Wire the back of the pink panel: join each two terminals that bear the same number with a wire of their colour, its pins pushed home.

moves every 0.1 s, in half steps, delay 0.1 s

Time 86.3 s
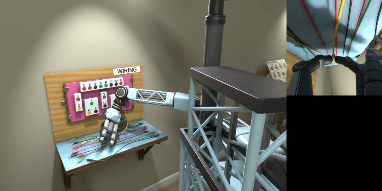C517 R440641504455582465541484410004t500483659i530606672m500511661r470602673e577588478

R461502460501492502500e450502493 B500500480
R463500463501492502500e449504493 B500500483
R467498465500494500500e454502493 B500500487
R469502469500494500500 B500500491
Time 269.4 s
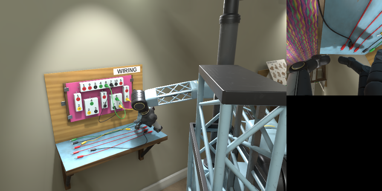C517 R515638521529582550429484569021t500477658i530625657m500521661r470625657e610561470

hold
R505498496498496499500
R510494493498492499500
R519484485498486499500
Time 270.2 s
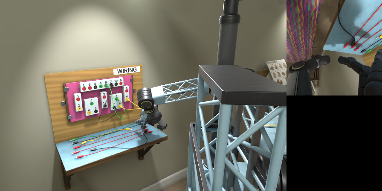C517 R521632516522582553418487555021t500477658i530625657m500521661r470625657e619556467

R529456469496462495500e552472474
R516454469496462495500e543474477
R501452468496462495500e529476482
R477454467495462496500e506478489
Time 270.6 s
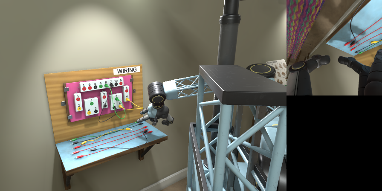C517 R525623510510582556405491531021t500477658i530625657m500521661r470625657e633550461

R461458465495460496500e491482496
R441458465498460496500e471486505
R428460463498462496500e453488512
R415464463496462495500e439490517
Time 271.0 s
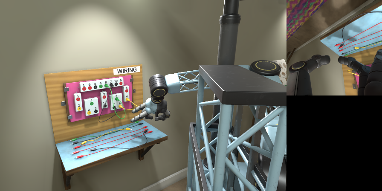C517 R515614503497583555400494503021t500477658i530625657m500521661r470625657e635547458

R409468461496460495500e431494521
R404468462497460498500e426498521
R402470460497462498500e420500522
R401472462497462498500e417502520
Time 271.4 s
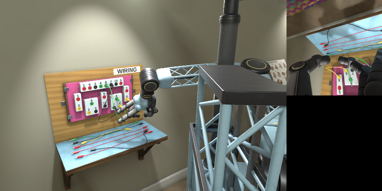C517 R495607495485585551403498476021t500477658i530625657m500521661r470625657e625545461

R405474463498464496500e417502520
R419476468498468496500e425504516
R435482473498474499500e435506513
R456488482498482499500
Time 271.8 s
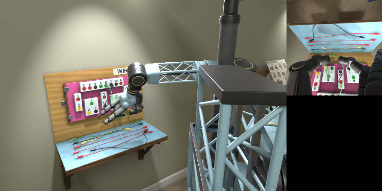C517 R477601489477586545411500454021t500477658i530625657m500521661r470625657e612545464

R474492488500488500500
R489496494
hold
hold
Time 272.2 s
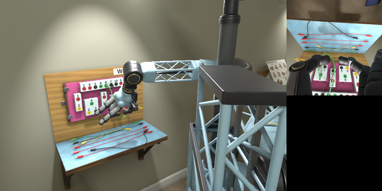C517 R471600486474587543415501447021t500477658i530625657m500521661r470625657e607545464

R503502500
hold
R510506503499504502500
R521510509500508503500
R538518519500514503500e506508502
R553526526502520501500e516510502
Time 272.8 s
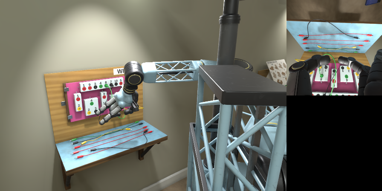C517 R473601487474586543414500450021t500477658i530625657m500521661r470625657e609545464

R572536535502526504500e528512499
R587542541502532504500e540510498
R596548543502534504500e544512496
R597552544502534504500e544514496
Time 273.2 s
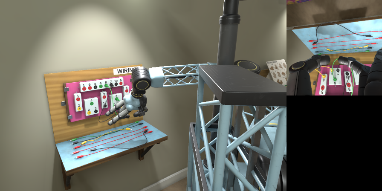C517 R487607494480585548406498466021t500477658i530625657m500521661r470625657e618547463

R598554542502534504500e544518496
R600554541502532504500e542518494
R598558537503532502500e539522495
R596558536503532502500e536524495
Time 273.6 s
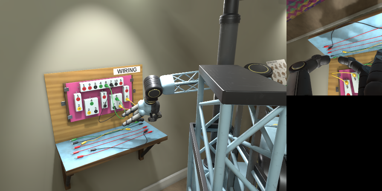C517 R506618503490584553401495488021t500477658i530625657m500521661r470625657e631550461

R589558535502532504500e527524498
R580556533502534504500e516524502
R562552534502536504500e497524510
R542546534504538505500e474522518
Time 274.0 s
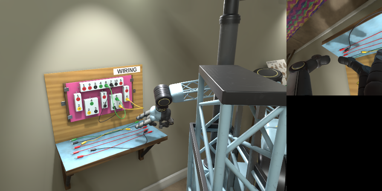C517 R525629510500583555401492511021t500477658i530625657m500521661r470625657e641556459

R515534534504540505500e449518527
R492524534504540505500e426520534
R468514536502538504500e405518538
R457510537502536504500e395518538
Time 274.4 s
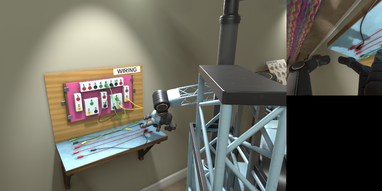C517 R529637517512582555408488538021t500477658i530625657m500521661r470625657e636560463

R452504534503532502500e399516534
R458502528503526502500
R470500520503518502500
R480500513502512501500
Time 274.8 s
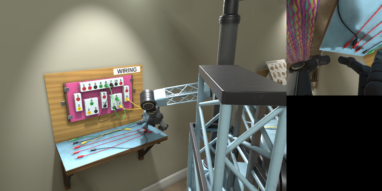C517 R521638525523582552420486558021t500477658i530625657m500521661r470625657e620563469

R491500506
hold
hold
R501500498
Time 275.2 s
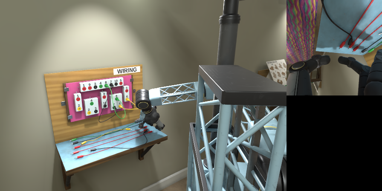C517 R518638526525582551423485562021t500477658i530625657m500521661r470625657e615563470

R498500499
R490506503502504501500
R478514509502508501500
R459526517500514500500e424530517
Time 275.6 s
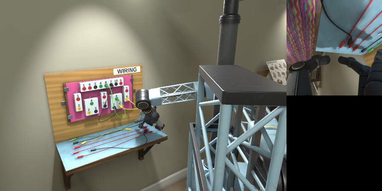C517 R517638527525582552423484562021t500477658i530625657m500521661r470625657e614563470

R447532523500520500500e403538519
R439538524500520500500e395538516
R444534520500516500500e402532510
R462530517e430528507
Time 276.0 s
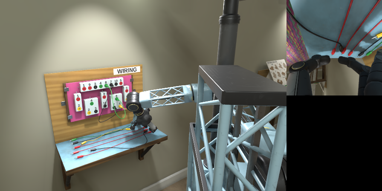C517 R507644531532582548432485571021t500477658i530625657m500521661r470625657e599569473

R485528516502502501500e459522504
R504522518e483516502
R511516516e490516503
R512512511
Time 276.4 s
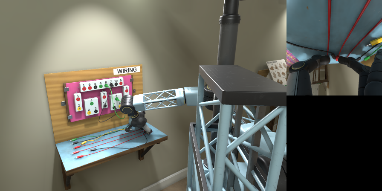C517 R502649535534582547435485574021t500477658i530625657m500521661r470625657e592573474

R508508506
hold
R503506502t500499501
hold
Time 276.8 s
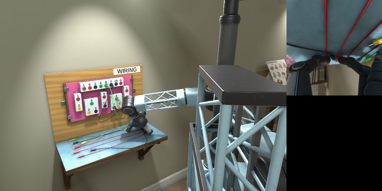C517 R503651536533582547434484574020t500477657i530625657m500521660r470625657e593574474

Rt500499502
Rm500500499
hold
Rm500499500
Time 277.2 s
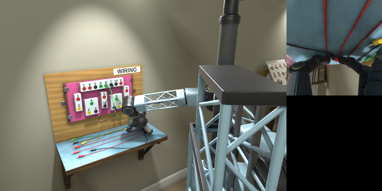C517 R503651536533582547434484574020t500477657i530625657m500521660r470625657e593574474

R504506495t500502501m500496500
R504506491t500504501
R504506488m500501500
Rt500503501
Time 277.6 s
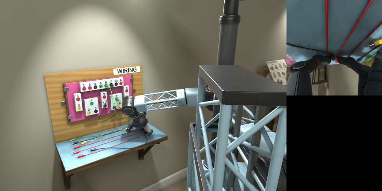C517 R504651536533582547434484574015t500480657i530625657m500518660r470625657e593574474

Rt500502501
Rt500502501m500501500
R501502498t500503501
R501498498
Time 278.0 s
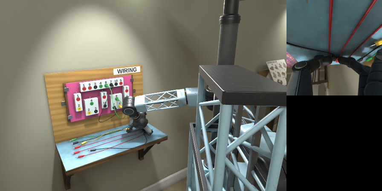C517 R504651535533582547434484574014t500483657i530625657m500521660r470625657e594574474

R504490495t500503500
R506480489t500503500
R514472475t500503500e501490498
R522470459t500503500
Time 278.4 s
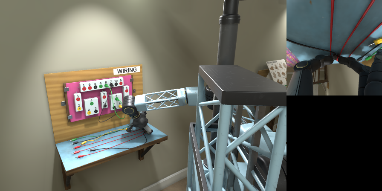C517 R504649534533582547434484574011t500486658i530625657m500521660r470625657e594572474

R528474443t500503500
R529476436t500503500e511448488
R526482442t500500499i500499500m500496499r500499501e504448488
R521486456t500504496i500497503m500488494r500496503e497462490
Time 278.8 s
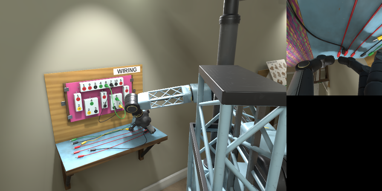C517 R509643524533582547434484573007t500490658i530625657m500521660r470625657e601566472

R514496475t500501500i500501499m500497500r500500499
R507500490i500503497m500497502r500501499
Rm500499503
Rm500497501
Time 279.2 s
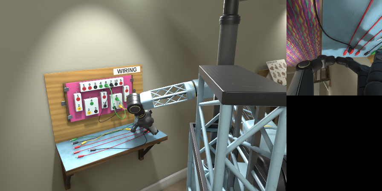C517 R512641518533582547434484574000t500491657i530623658m500515659r470623658e604561470

Rt500497500
R503500502t500492500m500502500
R507498508t500489500m500506500
R512494517t500488500m500508500
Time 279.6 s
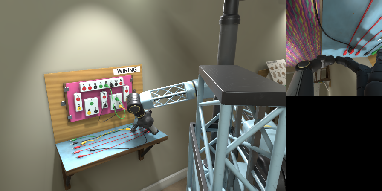C517 R512641518533582547434484574001t500488657i530625657m500513660r470625657e603561470

R518490526
R523488533e499502502
R523490535e502504501
R521492531m500501500e496504502
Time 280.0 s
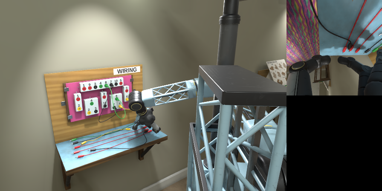C517 R515639523533582547434484574019t500478657i530625657m500520660r470625657e606559470

R514494521
R510496510
hold
hold
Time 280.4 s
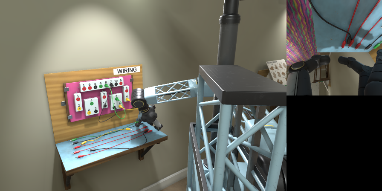C517 R518638527533582547434484574021t500477657i530625657m500521660r470625657e608559470

hold
hold
R492506504500498500500
R481514508500496500500
R463524515500492500500
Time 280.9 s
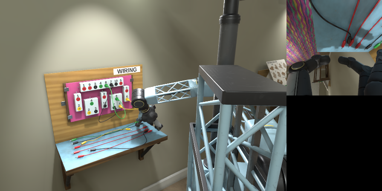C517 R517638528533582547434484574021t500477657i530625657m500521660r470625657e608559470

R453530519500488500500e445532513
R447532523500488500500e439538514
R449534521502490501500
R464530518502494501500
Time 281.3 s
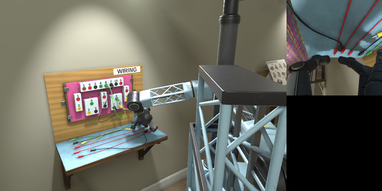C517 R508643532530582548429485569021t500477657i530625657m500521660r470625657e600564472

R480528513
R499524512
R509520512
R511514508
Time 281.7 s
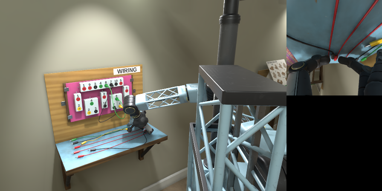C517 R503649535529582549428485567021t500477657i530625657m500521660r470625657e595568473

R508508503
R504506501t500500501
Rt500499502
hold
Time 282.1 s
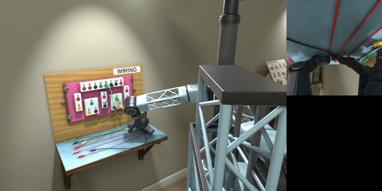C517 R504651536529582550428485567020t500478656i530625657m500521660r470625657e595568473

Rt500498503
Rt500500502m500498500
R504506498t500503502m500495500
R505506494
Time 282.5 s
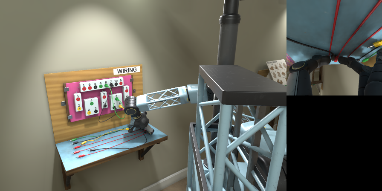C517 R504651536529582550428485567019t500478656i530625657m500521660r470625657e595568473

Rt500503501m500500499
Rt500502501m500502500
Rt500502501
R503502500t500502501
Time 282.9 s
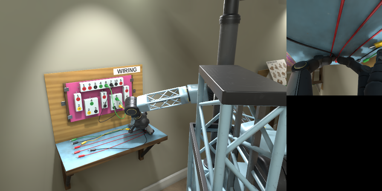C517 R504651535529582550428485567012t500482657i530625657m500518660r470625657e596568473

R503500500t500503501e489508502
R503494500t500503501e489508502
R505484494t500503501
R508474483t500503500
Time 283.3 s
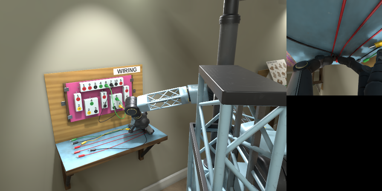C517 R505650535528582550428484567010t500485657i530625657m500519660r470625657e597568473

R515470467t500503500
R524474453t500503500e514480495
R529476442t500503500e519482495
R529480439t500500499i500499501m500497499e519484495
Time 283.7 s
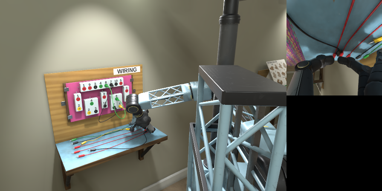C517 R507645530528582550427484567007t500489658i530625657m500519660r470625657e601564471

R524486448t500504497i500495504m500489495r500495504e511488496
R518490463t500501500i500501500m500497500r500500499
R509496482t500501501m500497501r500501499
Rm500498503
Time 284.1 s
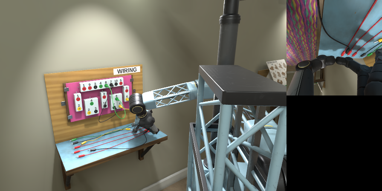C517 R512641519528582550427484567000t500491656i530622659m500513658r470622659e607560470

Ri500501499
Rm500495500
R503500500m500494500
Rt500504497i500498502m500492495r500498502
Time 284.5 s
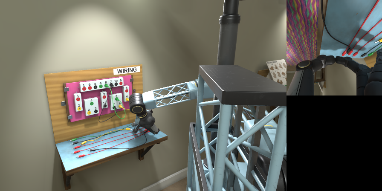C517 R512641519528582550428484567000t500491658i530624657m500512661r470625657e607560470

Rt500503498i500493506m500495497r500493506
R503500502t500502498i500494505m500498497r500494505
R506498505t500495500i500498501m500504499r500498501
R512494511t500487500i500504496m500510500r500504497
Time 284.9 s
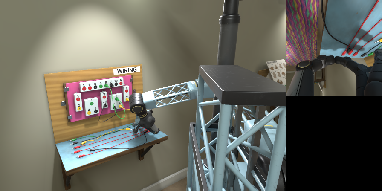C517 R512641519529582550428484567000t500491658i530620661m500510660r470620661e607560470

R518492519t500486501i500506495m500511501r500506495
R522490527i500504497m500508501
R524488528t500495500i500502499e503502500
R520490523r500502498
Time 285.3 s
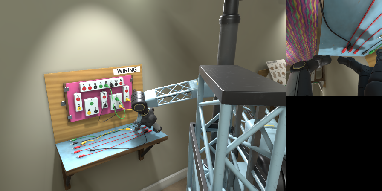C517 R515639523529582550428485567018t500479658i530624657m500520660r470623658e609558469

R515494517
hold
R503498502
R503500500
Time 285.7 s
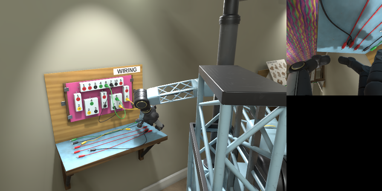C517 R518638526528582550428484567021t500477657i530625657m500521660r470622659e612558469

hold
hold
R500502500
R493508502
R484514508
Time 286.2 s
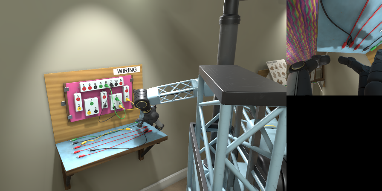C517 R518638527528582550428484567021t500477658i530625657m500521660r470622659e612558469

R469524517e449526514
R458532526e437534517
R451536528e429538517
R453532525
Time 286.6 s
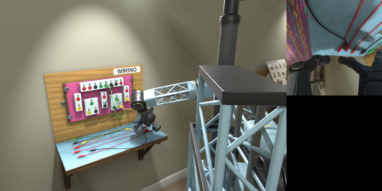C517 R512642530529582549428485567021t500477658i530625657m500521660r470622659e605562471

R467532517
R483528515
R499524514
R506520512
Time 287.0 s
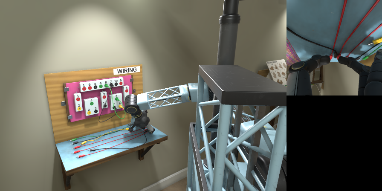C517 R505648534529582549428485568021t500477658i530625657m500521660r470622659e597567472

R506514509
R506508505
hold
Rt500500501
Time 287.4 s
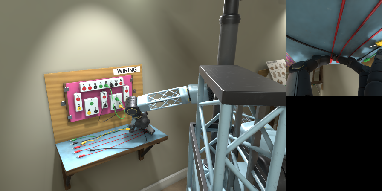C517 R505651536529582550428485567020t500477657i530625657m500521660r470622659e597568473

R502504501
hold
Rt500499502
hold
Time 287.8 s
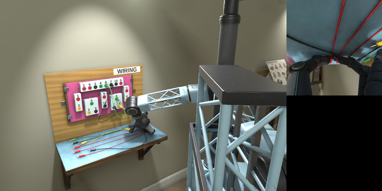C517 R505651536529582550428485567020t500477657i530625657m500521660r470622659e597568473

R503506500
R503510500e488516503
hold
Rt500498502
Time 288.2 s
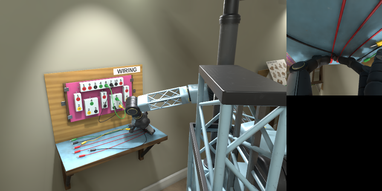C517 R505651536529582550428485567020t500478657i530625657m500521660r470622659e597568473

hold
Rt500497503
Rt500498502m500499500r500502498
Rt500503501m500496500
